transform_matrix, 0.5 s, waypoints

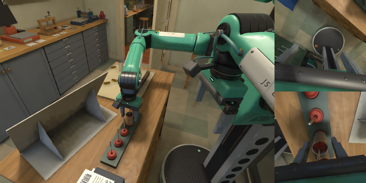R 542 -23 75, -1 0 -100, 91 -42 -1, 57. L 333 209 329, 0 0 -100, 0 -100 0, 110. Base. Camera 557 487 614, -8 -80 -60, -100 7 3
right matrix: 0.422 0.906 -0.007 0.542 0.906 -0.422 0.005 -0.023 0.001 -0.009 -1.000 0.075; gripper: 0.057
left matrix: 1.000 0.000 -0.002 0.333 0.000 -1.000 0.001 0.209 -0.002 -0.001 -1.000 0.329; gripper: 0.110
base: 0.000 0.000 0.000

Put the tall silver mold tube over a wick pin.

right matrix: 0.422 0.906 -0.007 0.542 0.906 -0.422 0.006 -0.023 0.002 -0.009 -1.000 0.112
left matrix: 1.000 0.000 -0.001 0.333 0.000 -1.000 0.002 0.209 -0.001 -0.002 -1.000 0.330
